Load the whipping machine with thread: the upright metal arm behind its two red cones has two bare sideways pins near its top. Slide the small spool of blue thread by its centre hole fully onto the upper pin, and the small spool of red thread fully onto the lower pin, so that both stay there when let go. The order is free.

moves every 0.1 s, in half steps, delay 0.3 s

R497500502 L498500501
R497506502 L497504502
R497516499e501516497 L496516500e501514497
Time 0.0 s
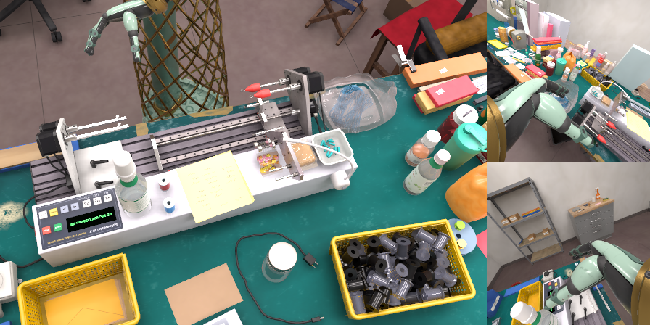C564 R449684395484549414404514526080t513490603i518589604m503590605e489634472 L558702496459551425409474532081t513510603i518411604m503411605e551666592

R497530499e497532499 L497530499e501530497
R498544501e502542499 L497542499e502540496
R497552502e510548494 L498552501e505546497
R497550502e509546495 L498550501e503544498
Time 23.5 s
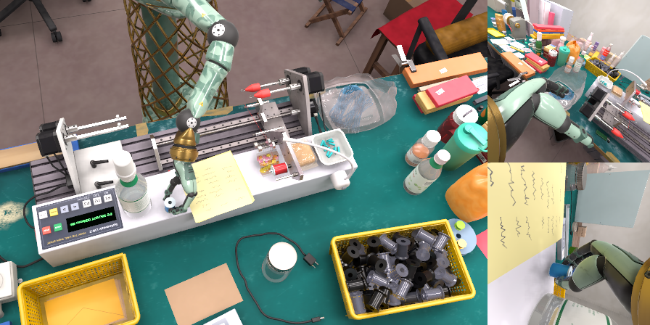C564 R475764351444571458559499419020t513523605i518556606m504556605e501710434 L558729496459551425409473532081t513510603i518411604m503411605e551693592

R526478508500498465500
R527480507500498465500
R529484506502498464500
R530486508505500465500e487486494
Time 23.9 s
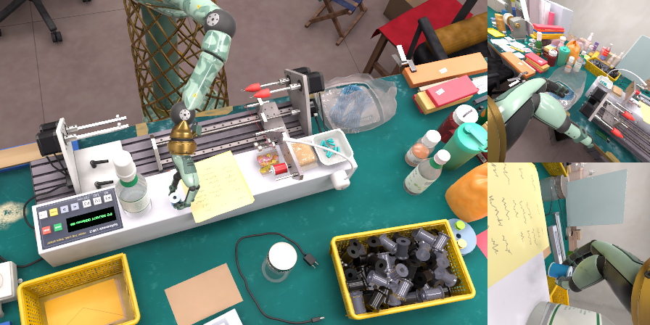C564 R479758351460582459558488420019t513523605i518555605m503555605e499701433 L558729496459551425409474532081t513510603i518411604m503411605e551693592

R531488510505498465500
R533490509505498465500
R532490507508498465500
R534490506510498466500
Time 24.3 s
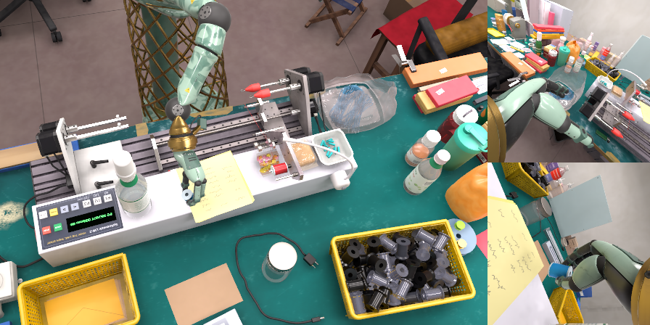C564 R487755352484590460554474420019t513523605i518555605m503555605e496696433 L558729496459551425409473532081t513510603i518411604m503411605e551693592

R534492506512498465500
R535492508515498466500
R535492508516498468500
R534492506517498469500
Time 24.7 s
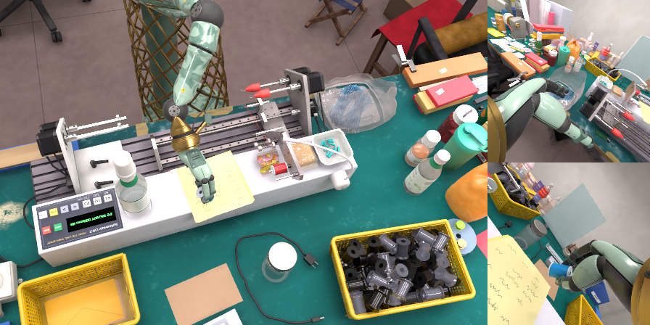C564 R495753354509594466546466418019t513523605i518555605m503555605e491693431 L558729496459551425409473532081t513510603i518411604m503411605e551693592

R534494506520496470500
R535494508522496471500
R535494508522496471500
R535496508522496473500
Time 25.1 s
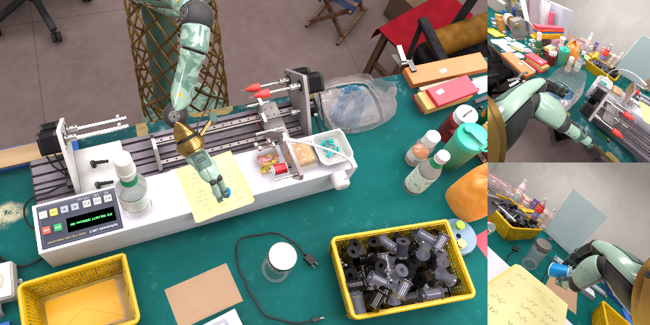C564 R504752355533592477539465415019t513523605i518555605m503555605e486692429 L558729496459551425409473532081t513510603i518411604m503411605e551693592

R536496509522496473500
R538496510523496472500
R538500510522496473500
R537502511519496477500
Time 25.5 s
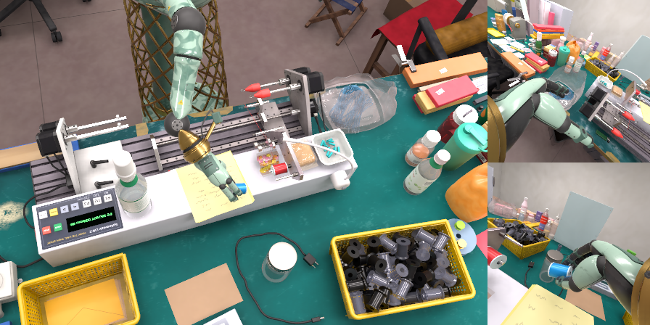C564 R513751356553585494535472410019t513523605i518555605m503555605e482695426 L558729496459551425409473532081t513510603i518411604m503411605e551693592

R530502512515498482500
R525502511508500486500
R518502510504500491500
hold
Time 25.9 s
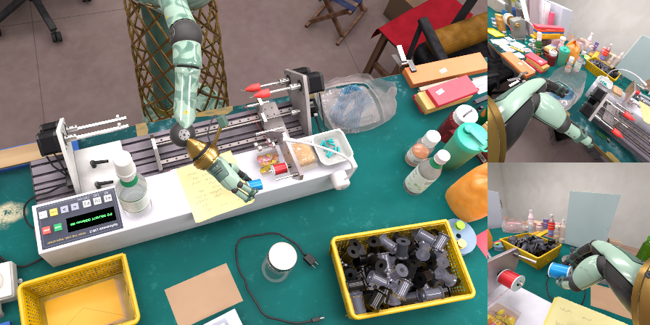C564 R522750358568573510533481408019t513523605i518555605m503555605e481701423 L558729496459551425409473532081t513510603i518411604m503411605e551693592

hold
hold
hold
hold
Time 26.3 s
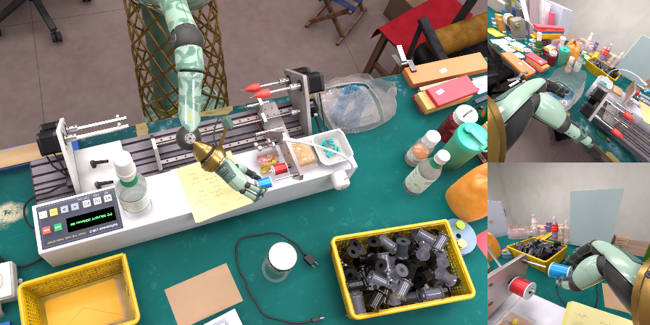C564 R527751359573567513532483407019t513523605i518555605m503555605e481704423 L558729496459551425409473532081t513510603i518411604m503411605e551693592

R500498507
hold
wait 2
R499498505501500497500
R504498507500500493500
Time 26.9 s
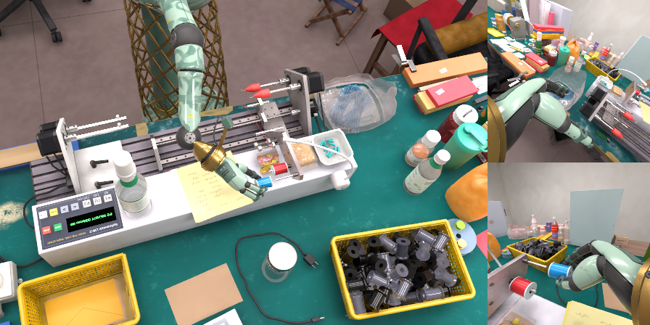C564 R527751359573567513532483407019t513523605i518555605m503555605e481703423 L558729496459551425409473532081t513510603i518411604m503411605e551693592

R507500508500500493500
R508500509
R510498508
R510496508
R510498508
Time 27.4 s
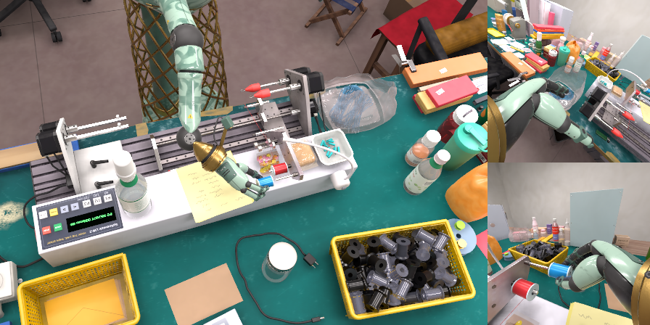C564 R528751360575564513531482407019t513523605i518555605m503555605e481704423 L558729496459551425409474532081t513510603i518411604m503411605e551693592

R510498508
R510498508
R508498509
R508498509
